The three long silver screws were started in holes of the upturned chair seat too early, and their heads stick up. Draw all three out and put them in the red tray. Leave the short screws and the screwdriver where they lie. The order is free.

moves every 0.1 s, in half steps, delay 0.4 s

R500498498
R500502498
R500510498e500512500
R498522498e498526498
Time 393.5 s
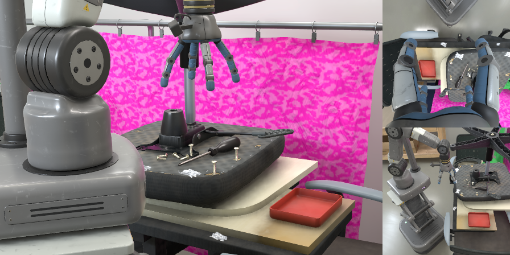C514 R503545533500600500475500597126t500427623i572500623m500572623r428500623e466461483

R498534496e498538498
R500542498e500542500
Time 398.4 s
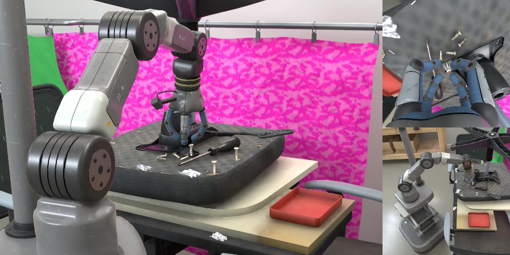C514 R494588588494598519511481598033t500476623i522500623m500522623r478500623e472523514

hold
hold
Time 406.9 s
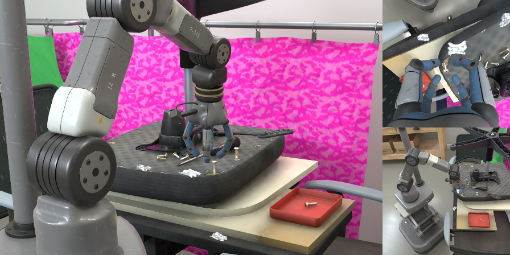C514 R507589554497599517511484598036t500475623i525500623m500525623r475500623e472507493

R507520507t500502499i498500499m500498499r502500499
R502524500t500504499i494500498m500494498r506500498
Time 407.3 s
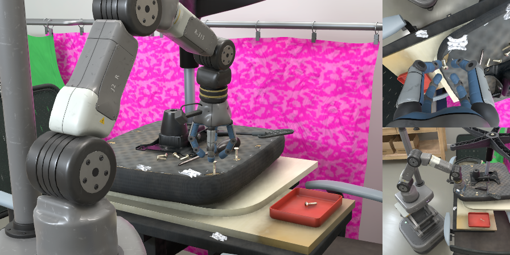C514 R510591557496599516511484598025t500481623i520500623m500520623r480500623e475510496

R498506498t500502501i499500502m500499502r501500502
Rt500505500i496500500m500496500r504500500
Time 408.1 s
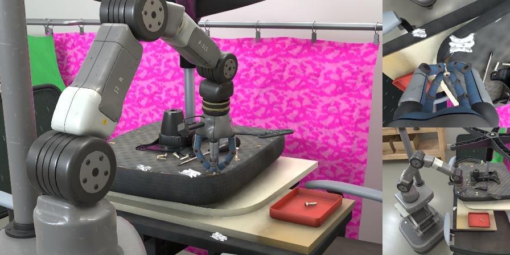C514 R510597558497599517511484598008t500490623i512500623m500512623r488500623e476511498

R500458498t500504498i497500498m500495497r503500498
R500466498t500509496i491500495m500489495r508500495
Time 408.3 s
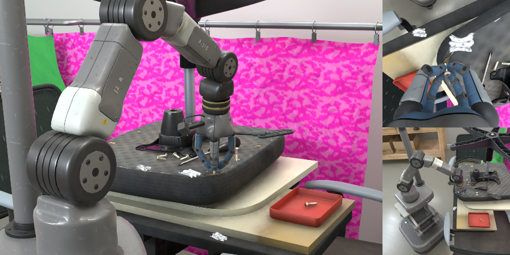C514 R510595558497599517511484598004t500492624i510500623m500510624r490500623e476511497

R500480498t500513493i485500490m500483490r514500490
Rt500513492i482500488m500480488r517500489
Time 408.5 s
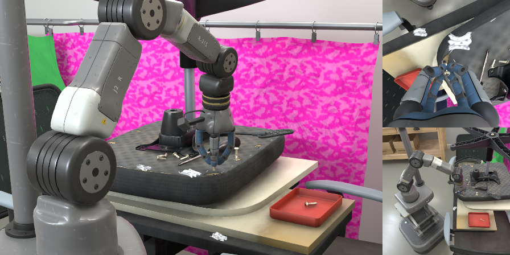C514 R510592558497599517511484598004t500492624i509500624m500509625r492500624e475510496

Rr516500490
Rt500512493i483500489m500481488
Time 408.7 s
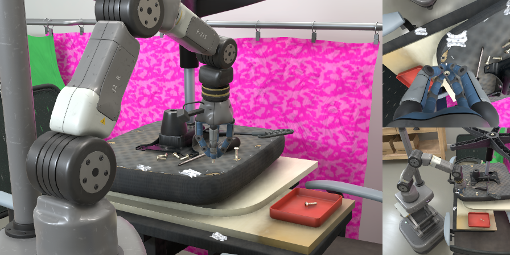C514 R510587558497599517511484598003t500492624i509500624m500509624r492500624e474509495

R502498498
R518498498502500498500
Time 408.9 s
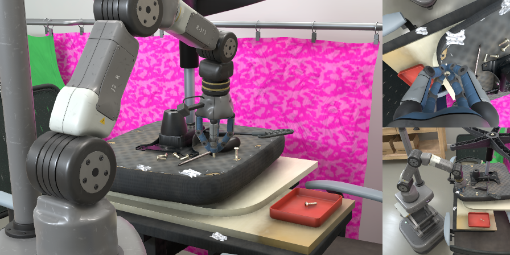C514 R510586558497599517511484598001t500494623i508500623m500508624r493500623e474509495

R540498498501500494500
R564504495503500490500
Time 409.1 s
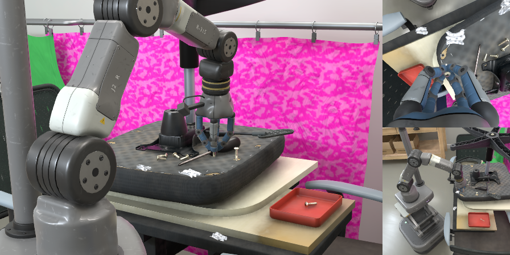C514 R510586558497599517511484598000t500495623i507500623m500508624r494500623e474509495

R582510495503502488500
R590518496505502487500
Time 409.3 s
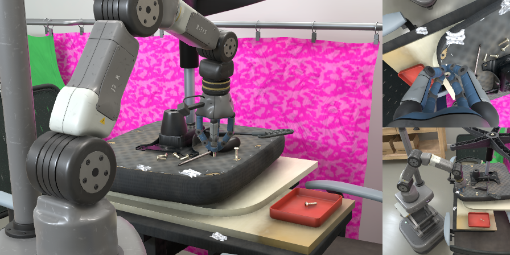C514 R511586558497599517511484598000t500495623i507500623m500508624r494500623e475509495

R590526496504502485500
R588534495504502485500
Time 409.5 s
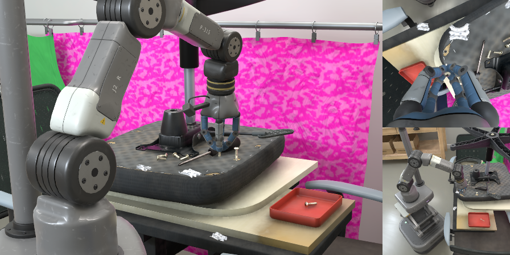C514 R517586558500598517511483598000t500495623i507500623m500508624r494500623e478511496

R582542495504500485500
R576552496504500485500
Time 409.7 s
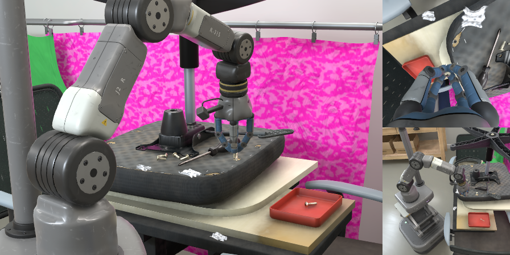C514 R526588558504598519511481598000t500495623i507500623m500508624r494500623e482514498

R572560496504502485500
R564566497504502483500
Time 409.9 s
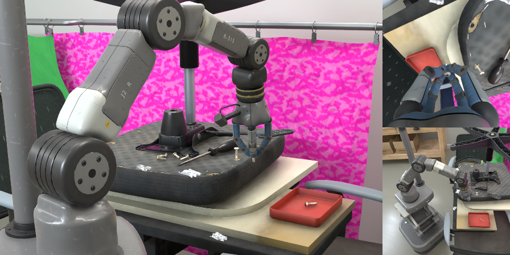C514 R537592558509598520510479597000t500495623i507500623m500508624r494500623e487518499

R556570498504502483500
R544566497503502488500
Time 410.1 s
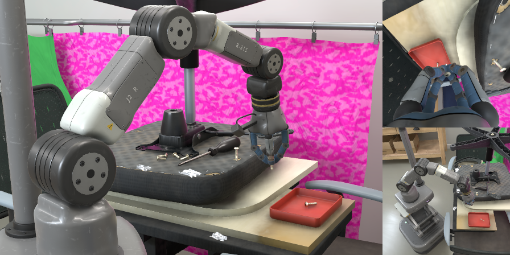C514 R546597557514597522509477597000t500495623i507500623m500508624r494500623e491522500

R534560496503500490500
R522544498
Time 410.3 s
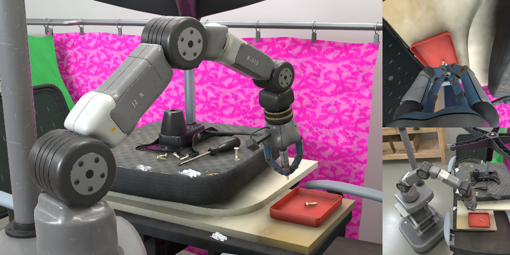C514 R554604557519595523509475596000t500495623i507500623m500508624r494500623e495527502

R514528498i484501490m501480487r515501490
R506514499
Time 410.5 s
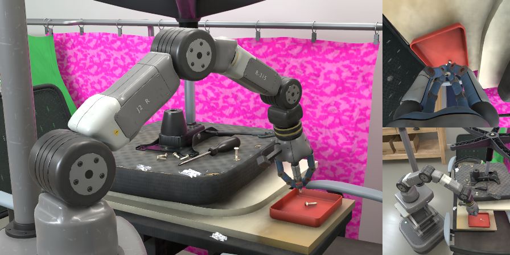C514 R560612557524594524508474596000t500495623i507500623m500508624r494500623e499533503

hold
hold
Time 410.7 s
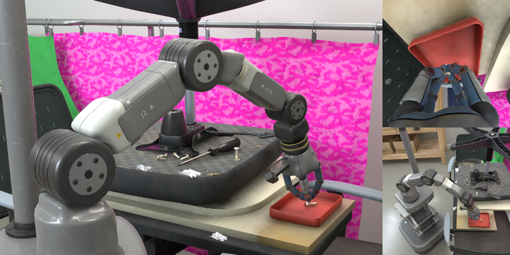C514 R563619557527593525507473596000t500495623i507500623m500508624r494500623e501536504

Rt500508495i488501493m501484491r512501493
R500504500t500503499i496500498m500494498r504500498
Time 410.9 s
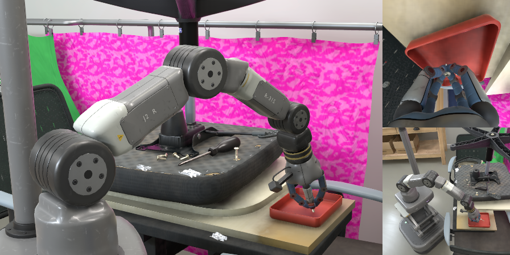C514 R565621557528593525506472596000t500495623i507500623m500508624r494500623e501538504

Rt500499500i501500500m500501500r499500500
R500504498t500497500i503500500m500503500r497500500
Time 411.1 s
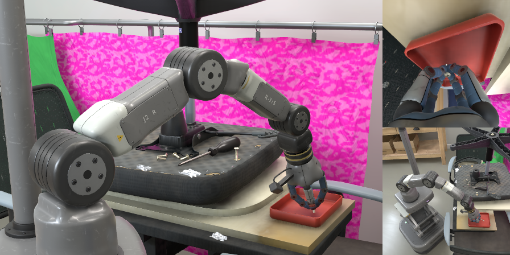C514 R565621557528593525506472596000t500495623i507500623m500508624r494500622e501538504

Rt500495500i505500500m500504499r495500500
R496494498t500482500i518500500m500515498r483500500
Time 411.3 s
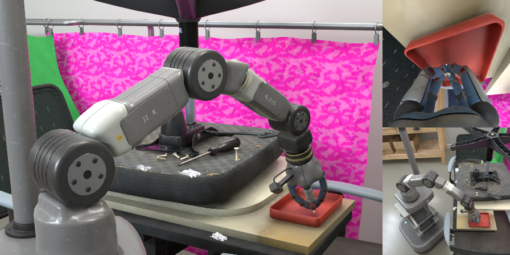C514 R565621557528593525506472596000t500495623i507500623m500508624r493500623e501538504

R488480503t500483500m500515498r483500500
R477462511500500502500i512500500m500512499r488500500
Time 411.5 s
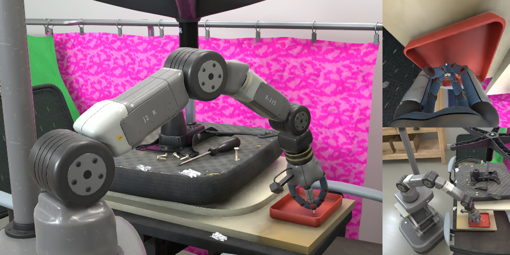C514 R565621557528593525506472596003t500494623i508500623m500510625r492500623e502538504

R464442518499500506500m500505500
R450428523499500510500
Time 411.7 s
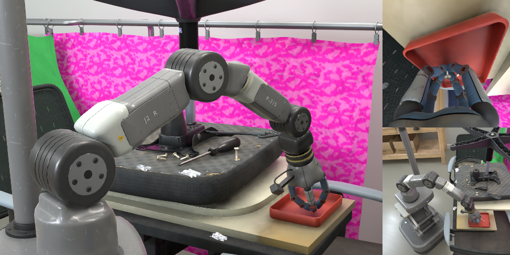C514 R565622557528593525507472596008t500491623i511500623m500512624r490500623e502538504

R441424527499498512500
R435426531500498514500
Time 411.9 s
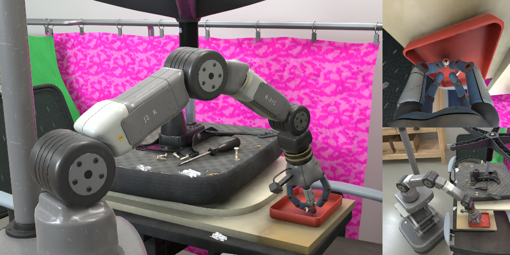C514 R564619558527593525507472596031t500478623i522500623m500522623r479500623e500536504

R429430534499498512500
R425438536499498512500
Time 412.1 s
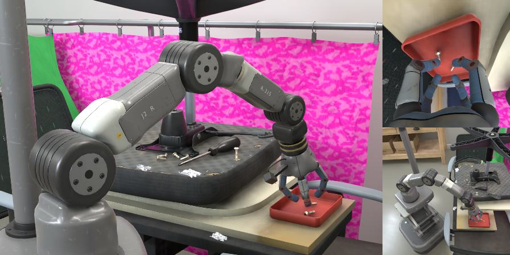C514 R559613561525594524507473596036t500475623i524500623m500525623r476500623e497532505

R422450539499500512500
R422460539499500512500
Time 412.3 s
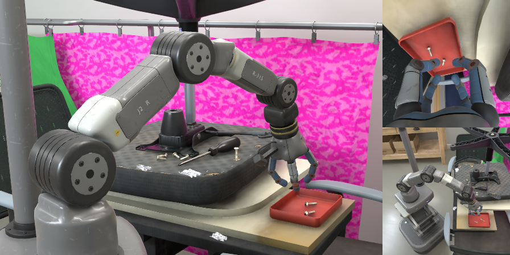C514 R552605564520595524508474596036t500475623i525500623m500525623r476500623e493528505

R425472536499498512500
R433482531501498510500
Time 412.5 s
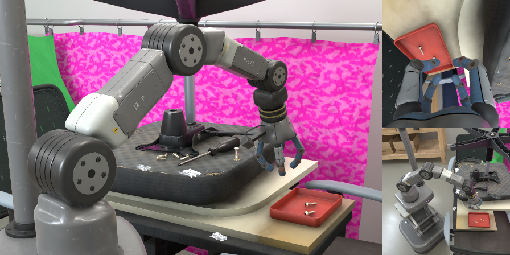C514 R544597568516596524509474596036t500475623i525500623m500525623r476500623e489525506

R446490524501500508500
R462494516
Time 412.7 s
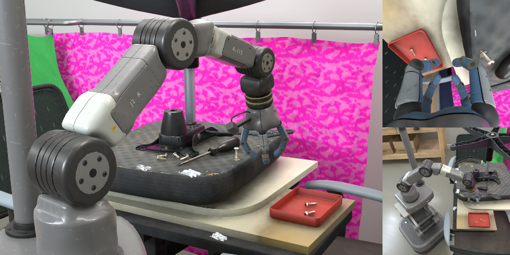C514 R535593572511597524510475596036t500475623i525500623m500525623r476500623e486523507

R479496508500498502500
hold
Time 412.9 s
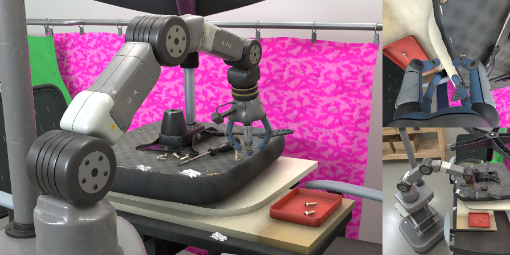C514 R527590576507597523510476597036t500475623i525500623m500525623r476500623e483523508

hold
R500498498
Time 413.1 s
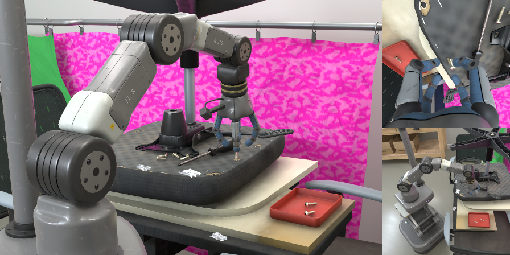C514 R522589579505597523511476597036t500475623i525500623m500525623r476500623e482523509

R502498500t500505500i496500500m500495500r504500500
R509500507
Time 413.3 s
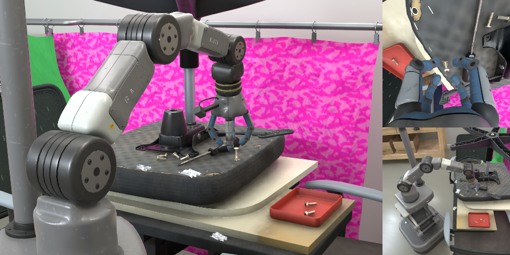C514 R520589580504597523510476597036t500475623i525500623m500525623r476500623e481523509

R516504514i496500500
R516508516t500503499i496500499m500496499r504500499
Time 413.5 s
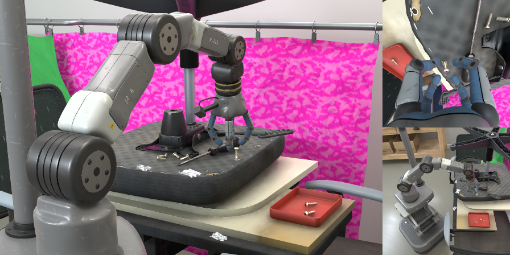C514 R520589580504597523510476597036t500475623i525500623m500525623r476500623e481523509

R513512513t500506498i491500497m500491497r509500497
R507518507t500502499i498500499m500498499r502500499
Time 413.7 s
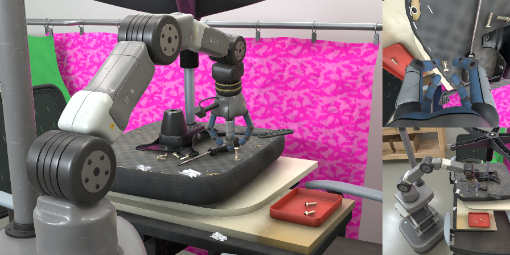C514 R521590580504597523510476597030t500478623i523500623m500522623r478500623e482524510

R502524502t500504499i494500498m500494498r505500498
R500522498t500502501i499500502m500499502r501500502
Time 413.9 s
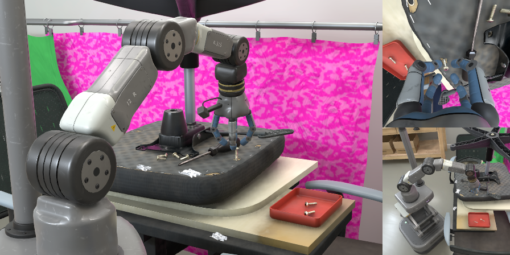C514 R523591582504597523510477597027t500480623i521500623m500520623r479500623e484527512

R500514498i499500502r501500502
R498504498t500502501i499500502m500499502r501500502
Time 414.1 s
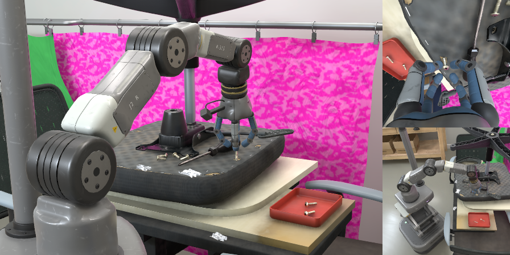C514 R524593584504597523510476597019t500483622i516500621m500516621r484500621e485529513

Rt500504501i496500501m500496501r504500501
Ri495500500m500495500r505500500
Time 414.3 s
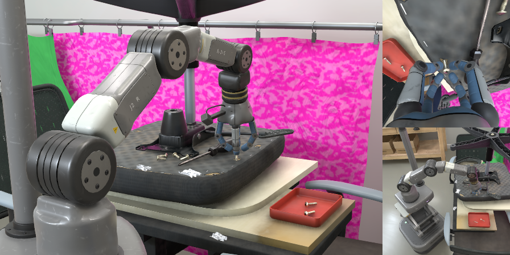C514 R524596584504597523510476597017t500485622i515500621m500515621r485500621e485530514

R500494498t500505500i495500500m500494500r505500500
R500488498t500505500i494500500m500493500r506500500
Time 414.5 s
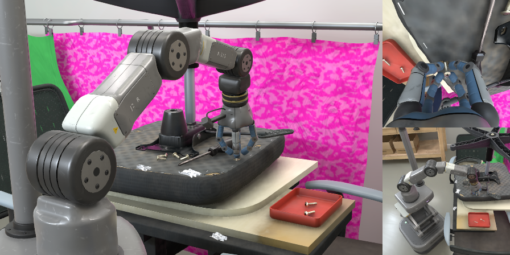C514 R524597584504597523510476597016t500485623i516500623m500515623r484500623e485530514

R500480498t500505500i494500500m500494500r505500500
R498468498t500502500i494500500m500493499r506500500
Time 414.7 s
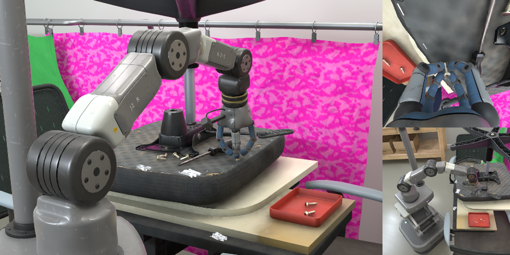C514 R524597584504597523510476597011t500488623i513500624m500512624r487500623e485530514

R498458498t500500499i499500499m500498498r506500499
R498458498t500506497i492500495m500491495r507500496
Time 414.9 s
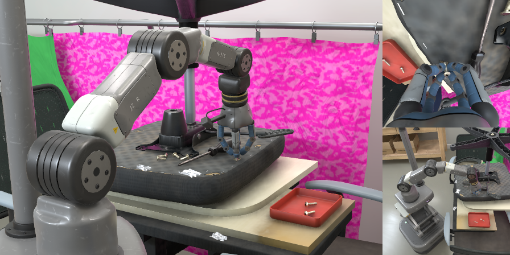C514 R524596584504597523510476597006t500490623i510500624m500509624r490500623e485530514

R500464498t500511494i486500491m500485491r512500492
R500478498m500486493
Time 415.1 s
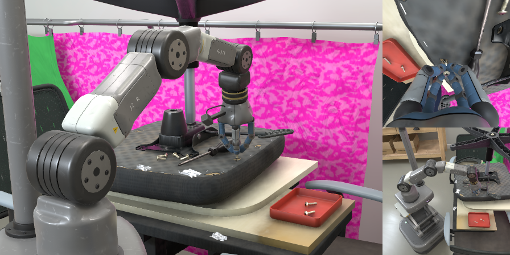C514 R524593584504597523510476597003t500491624i509500625m500508625r492500624e485529513

Rt500509495m500487492
Rr510500494
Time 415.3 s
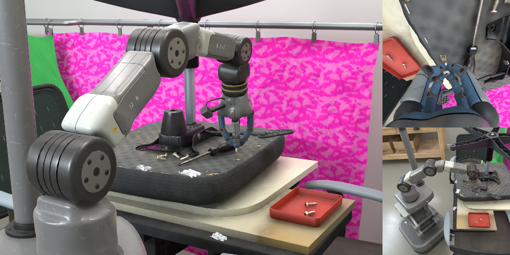C514 R524589584504597523510476597003t500491624i509500624m500507624r493500624e484529513

hold
R502498496m500488493
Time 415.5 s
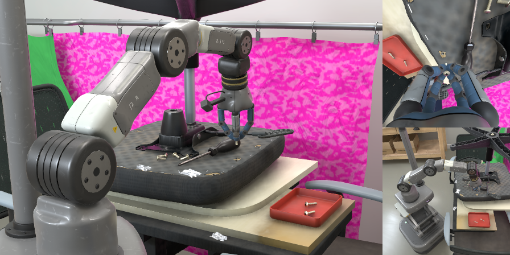C514 R524586584504597523510476597001t500492623i508500624m500506624r494500623e484529513

R514498484500502498500
R533500470501502494500
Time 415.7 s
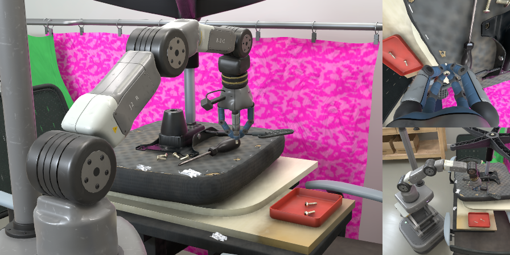C514 R524586584504597523510476597001t500492623i508500624m500506624r494500623e484529513

R550508456501500490500
R561518449501500490500
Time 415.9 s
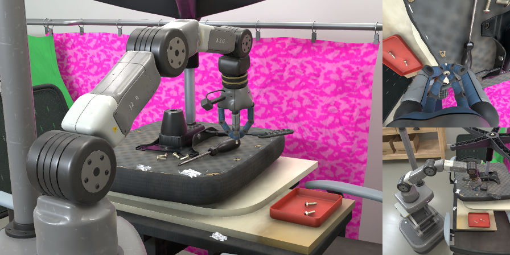C514 R524586584504597523510476597001t500492623i508500624m500506623r494500623e485529513

R565528447501502490500
R561538449501502488500
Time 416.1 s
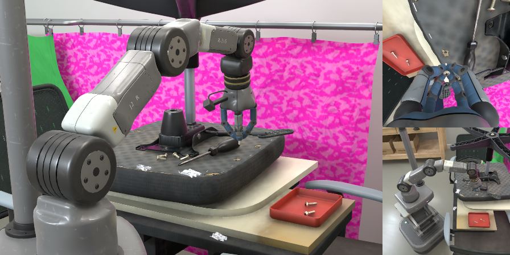C514 R528587581506597524511476596001t500492623i508500624m500506623r494500623e485527511

R555550454500500486500
R552560456501502488500t500510495i486499492m501487493r510499494
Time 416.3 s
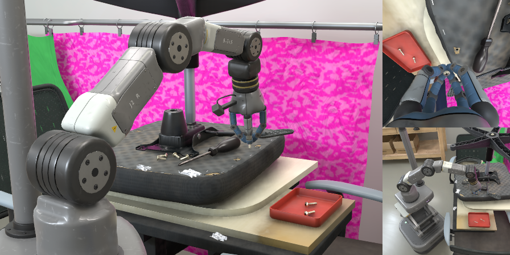C514 R535589576510597524510475596001t500492623i508500624m500506623r494500623e487526508

R548570461501502488500t500509495i486499492m501488493r510499494
R542576463500502486500i486499492m501488493r510499494
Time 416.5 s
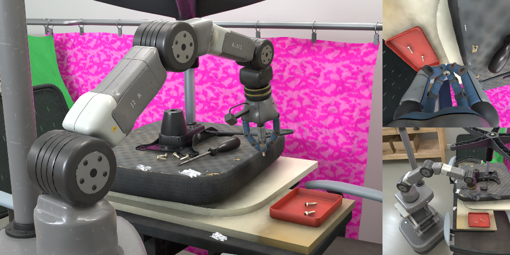C514 R542593570514596524509474596001t500492623i508500624m500506623r494500623e489525506

R533574470501502488500t500510494i485499491m501486492r511499493
R524566477501500490500t500511493i483499490m501484491r513499492
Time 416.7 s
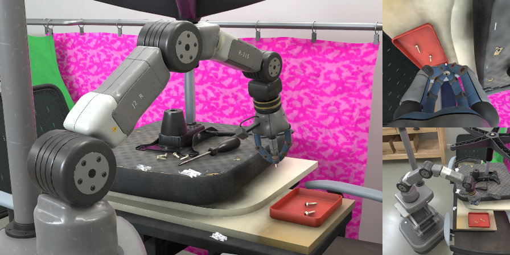C514 R548600566519595524508474596001t500492623i508500624m500506624r494500623e492526505

R516550484t500510494i485499491m502486492r511499493
R511532489t500509495i486499492m502487493r509499495
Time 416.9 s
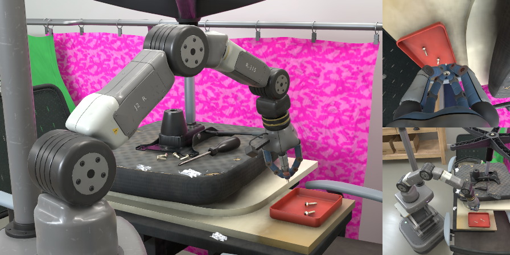C514 R554609562524594524508473596001t500492623i508500623m500507624r494500623e494528504

R503514494i486499492m502488493r509499495
Ri486499492m502488493r509499495
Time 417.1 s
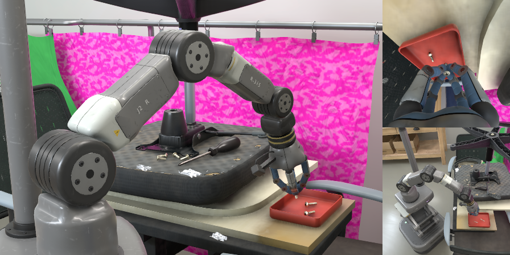C514 R557617559527593525507473596001t500493623i508500623m500507624r494500623e496531505

R498502498t501510494i485499491m502486491r511499493
Rt501511493i483499490m502484490r513499492
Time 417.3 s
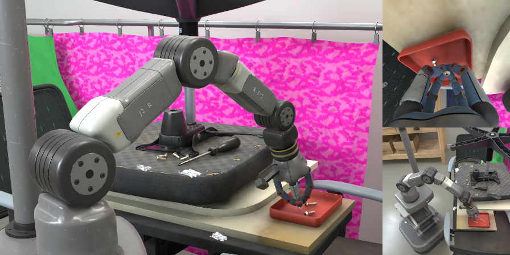C514 R558621558528593525507472596001t500493623i508500623m500507624r494500623e498533505

Rt500509495i487499492m501487493r510499494
R500502500t500503499i495500498m501496499r503500499
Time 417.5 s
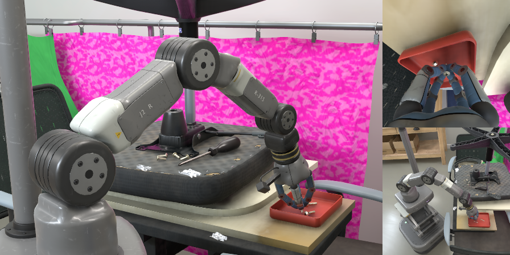C514 R558621558528593525506472596001t500493623i508500623m500507624r494500623e498533505

Rt500499500i501500500m500501500r499500500
Rt500497500i503500500m500503500r497500500
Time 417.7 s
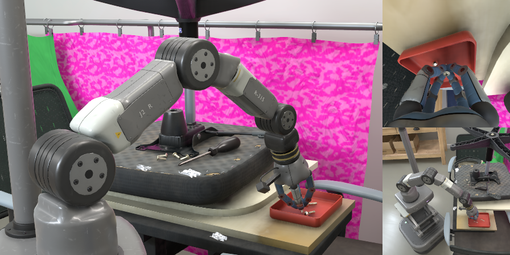C514 R558621558528593525506472596000t500493623i508500623m500506623r494500622e498533505

Rt500495500i505500500m500505500r495500500
Rt500483499i517500499m500518498r482500499
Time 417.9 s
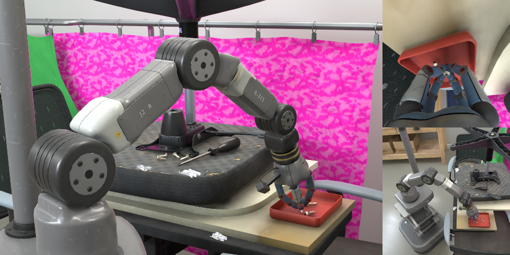C514 R558621558528593525506472596001t500492623i508500623m500507624r493500623e498534505

R498492500m500517499r483500500
R498474498t500489500i512500500m500513500r487500501
